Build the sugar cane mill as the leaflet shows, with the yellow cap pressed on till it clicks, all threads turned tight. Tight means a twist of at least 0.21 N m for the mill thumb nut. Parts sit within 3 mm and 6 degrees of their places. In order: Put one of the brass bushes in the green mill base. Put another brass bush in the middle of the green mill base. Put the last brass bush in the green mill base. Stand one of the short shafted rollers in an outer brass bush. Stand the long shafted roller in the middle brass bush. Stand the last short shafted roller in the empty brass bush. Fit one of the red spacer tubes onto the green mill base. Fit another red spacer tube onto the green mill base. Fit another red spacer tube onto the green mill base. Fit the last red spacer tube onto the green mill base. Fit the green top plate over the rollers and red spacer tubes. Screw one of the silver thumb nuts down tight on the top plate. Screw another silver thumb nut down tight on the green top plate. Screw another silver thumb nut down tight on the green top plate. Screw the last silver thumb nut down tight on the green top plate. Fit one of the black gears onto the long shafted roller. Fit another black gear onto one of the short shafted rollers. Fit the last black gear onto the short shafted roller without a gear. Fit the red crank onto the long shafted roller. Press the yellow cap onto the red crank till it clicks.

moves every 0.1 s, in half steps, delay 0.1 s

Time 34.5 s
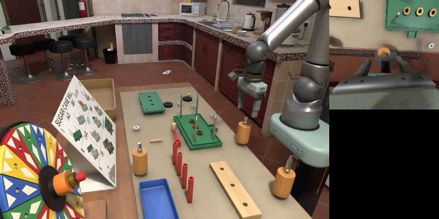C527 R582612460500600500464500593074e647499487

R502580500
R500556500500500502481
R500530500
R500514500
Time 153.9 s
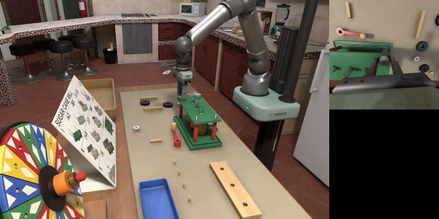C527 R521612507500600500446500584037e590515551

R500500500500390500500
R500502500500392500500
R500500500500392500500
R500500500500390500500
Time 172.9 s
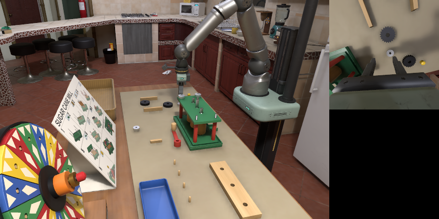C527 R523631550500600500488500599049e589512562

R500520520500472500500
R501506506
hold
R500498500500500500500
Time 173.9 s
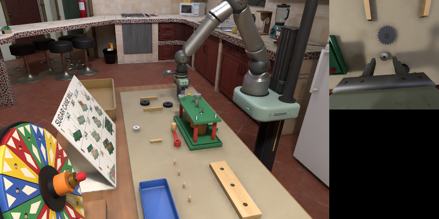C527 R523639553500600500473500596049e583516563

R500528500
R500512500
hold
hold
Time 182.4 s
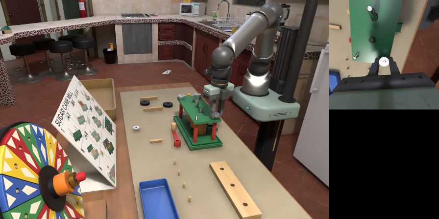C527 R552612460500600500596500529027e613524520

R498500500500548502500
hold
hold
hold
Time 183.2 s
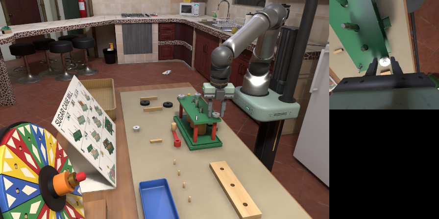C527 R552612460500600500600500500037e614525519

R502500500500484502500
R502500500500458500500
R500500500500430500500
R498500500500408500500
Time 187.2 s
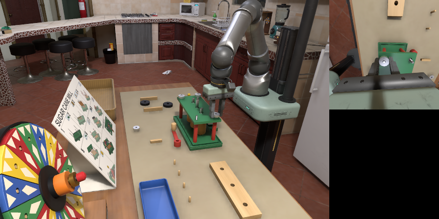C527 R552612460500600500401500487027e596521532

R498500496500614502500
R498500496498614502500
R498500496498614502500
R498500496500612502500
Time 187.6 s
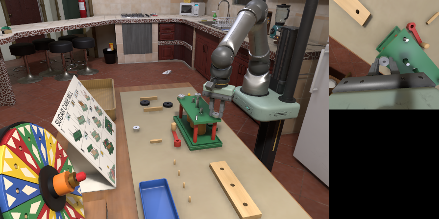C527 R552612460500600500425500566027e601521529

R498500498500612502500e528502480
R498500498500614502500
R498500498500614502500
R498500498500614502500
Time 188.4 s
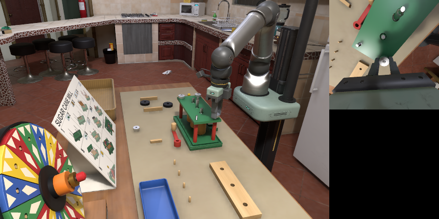C527 R552612460500600500575500566027e611523522

R498500500500614502500
R498500500500612502500e529514476
R500500500500604500500
R500500500500590500500
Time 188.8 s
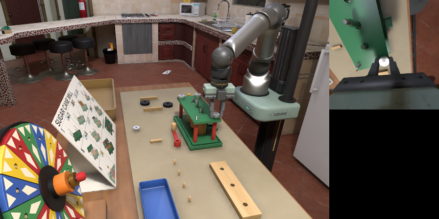C527 R552613460500600499599500487027e616525518

R500500500502564500500
R500500500502530500500
hold
hold
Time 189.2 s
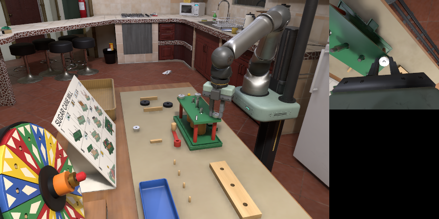C527 R552613460500600500587500451027e618526516

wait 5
R502500500500500500510
hold
hold
hold
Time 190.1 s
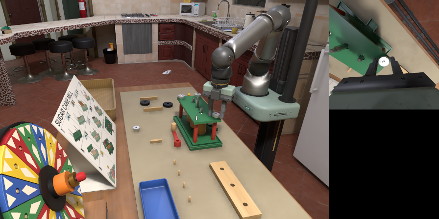C527 R553613460500600500587500451037e618526516

R498500500500484500500
R498500500500458500500
R500500500500432500500
R500500500500408500500
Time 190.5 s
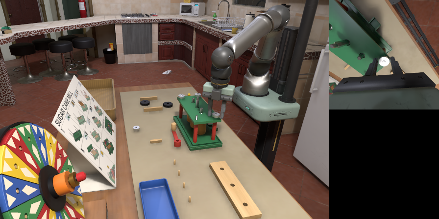C527 R552613460500600500596500471037e616525518

R500500500500396500500
R498500500500392500500
R500500500500392500500
R500500500500392500500
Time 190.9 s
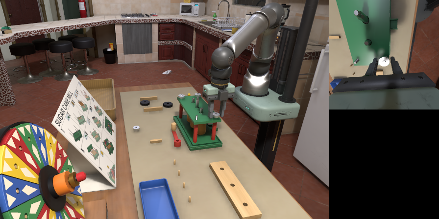C527 R552613460500600500588500547037e611523522

R500500500500392500500
R500500500500392500500
R500500500500392500500
R500500500500392500500
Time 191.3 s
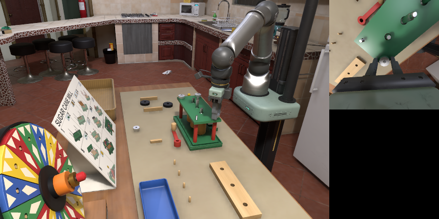C527 R552613460500600500525500597037e606522526

R500500500500392500500e483498510
R500500500500392500500
R500500500502392500500
R500500500502392500500
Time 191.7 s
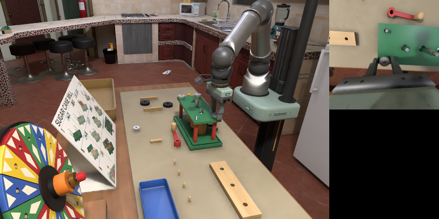C527 R552613460499600500445500584037e602521529

R500500500500392500500
R500500500500392500500
R500500500500392500500
R502500500500392498500
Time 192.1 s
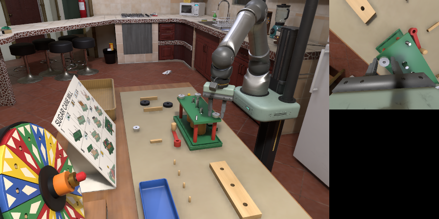C527 R552613460499600500401499516037e597521532

R500500502500392500500
R500500500500392500500
R500502500502394500500
R500502500500392500500
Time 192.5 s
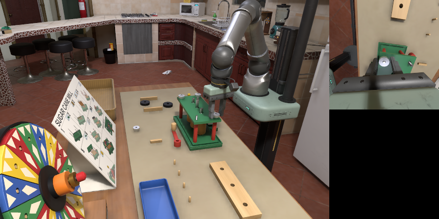C527 R553613460500600500421500439037e592522535

R500500500500392500500
R500498500500392500500e483504510
R500500500500400500500
R500500500500412500500
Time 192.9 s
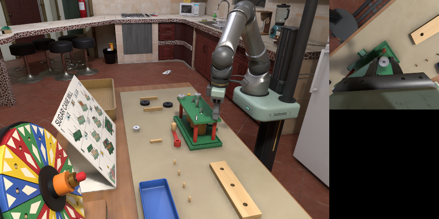C527 R553613460500600500491500400037e587523538

R500500500500438500494
R500500500500472500500
R500500502500494500494
hold
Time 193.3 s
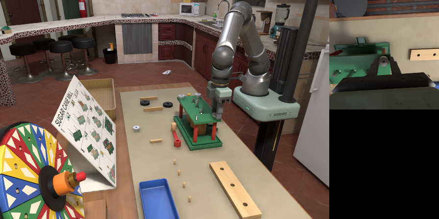C527 R553613460500600500528500404027e585524539

R500502498500502500494
hold
R500502498500516500500
R500502498500542500500
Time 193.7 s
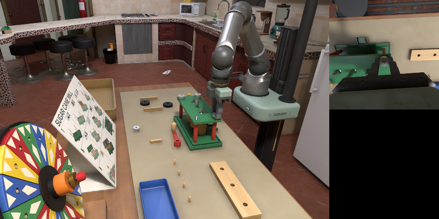C527 R553613460500600500526500403027e586524539

R500502498500570500500
R500502498500592500500
R500502498500606500500
R500502498500610500500
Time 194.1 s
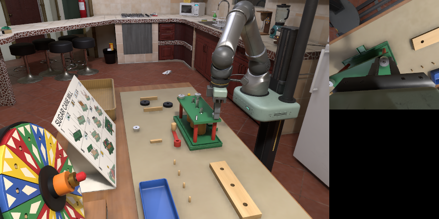C527 R553613460500600500469500405027e590523536

R500502498500610500500
R500502498500612500500
R500502498500612500500
R500502498500610502500
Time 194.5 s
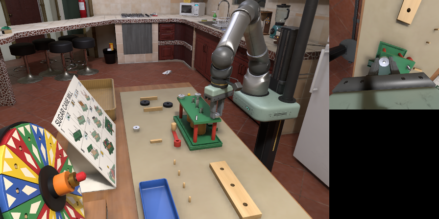C527 R552613460500600500409500460027e594522533

R500502498500610502500
R500502498500610500500
R500502498500608502500
R500502498500608502500
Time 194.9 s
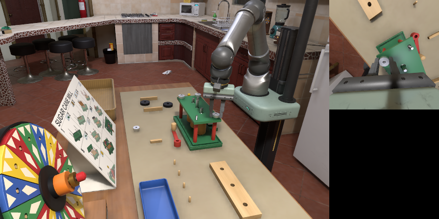C527 R552613460500600500409500541027e599522530

R500502500500610502500e528500482
R500502500500610502500
R500502500500610502500
R500502498500610502500
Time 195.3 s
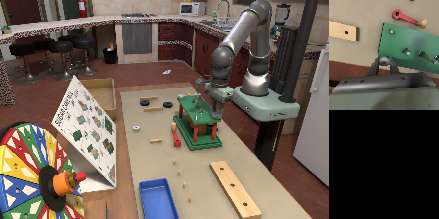C527 R552613460500600500469500595027e604522527

R500502498500610502500
R502502498500608500500
R502502498500608500500
R502502498500610500500
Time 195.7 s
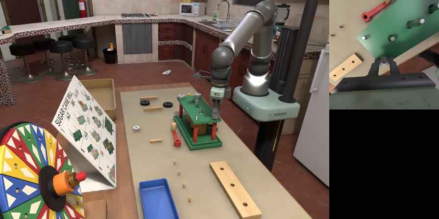C527 R552613460500600500549500587027e609523523

R502502498500610500500
R502502498500610502500e530510478
R502502498500610502500
R502500498500610500500
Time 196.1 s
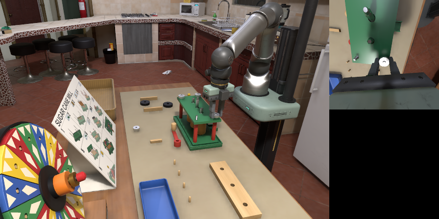C527 R552613461500600500598500521027e614525519

R500500498500602500500
R500500498500588500500
R500500498500562500500
R500500498500528502500
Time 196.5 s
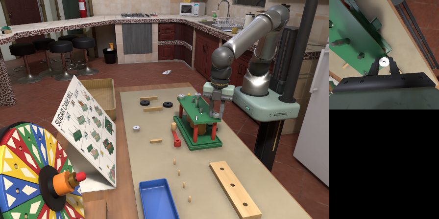C527 R552613460500600500588500452027e618526516

hold
hold
R500500498500498500510
hold
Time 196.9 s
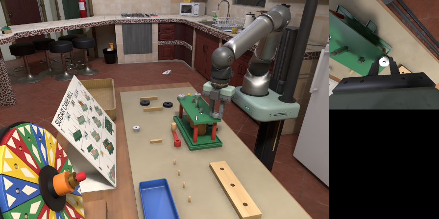C527 R552613460500600500584500446032e618527516

R500502500500494502500
R500500500500472502500
R500500500500444500500
R498500502500418500500
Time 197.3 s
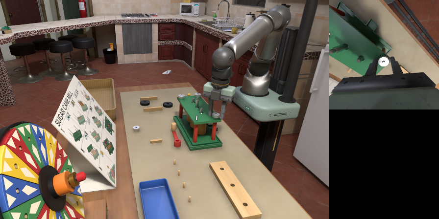C527 R553613460500600500591500459037e617526517

R498500502500400500500
R500500500500392500500
R500500498500392500500
R500500500500392500500e481494512
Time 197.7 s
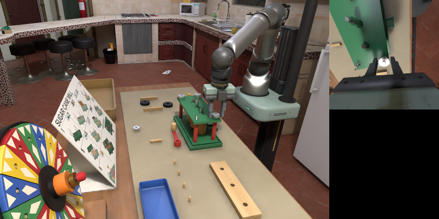C527 R552613460499600500594501533037e612523521

R500500500502390500500
R500500500502390500500
R500500500500390498500
R500500500500392498500
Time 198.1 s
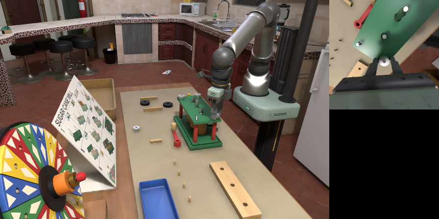C527 R552613460499600500538500592037e607522525

R500500500500392500500
R500500498500392500500
R500500500500392500500
R500500500500390500500
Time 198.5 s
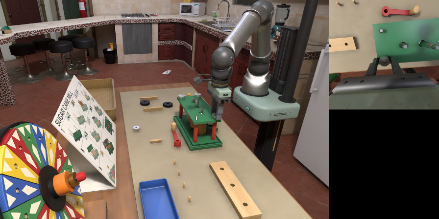C527 R552613460500600500458500591037e602522528

R500500500500390500500
R500500500500392500500
R500500500502392500500
R500500500502390500500
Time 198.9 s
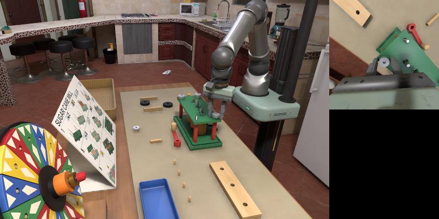C527 R552613460500600500402500520037e597522532

R500500500500390500500e483500510
R500500502500392500500
R502500500500394500500
R500502500500406500500
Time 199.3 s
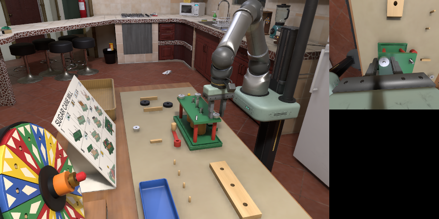C527 R553613460499600500414499449037e593522534

R500500500500422500494
R500500500500454500500
R500500500500486500494
hold
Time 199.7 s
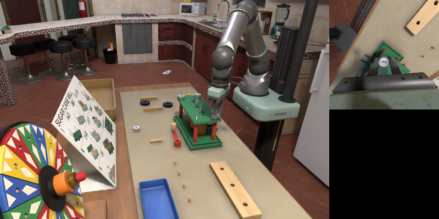C527 R552613460500600500446500416027e591522536

R500500498500500500494
hold
R500500498500506500500
R500500498500530500500
R500500498500558500500
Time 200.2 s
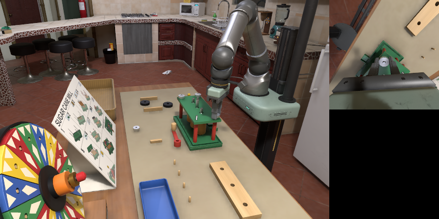C527 R552613460500600500443500418027e591522535

R500500498500586500500
R500500498500606500500
R500500498500614500500
R500500498500616500500
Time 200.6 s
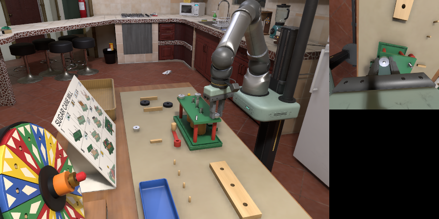C527 R552613460500600500404500472027e595522533

R500500498500616500500
R500500498500614500500
R500500498500614500500
R500500498500616502500
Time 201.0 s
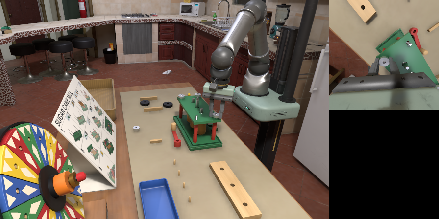C527 R552613460500600500416500554027e600522530

R500500498500616502500e530502480
R500500498500616502500
R500500498500616502500
R500500498500616502500
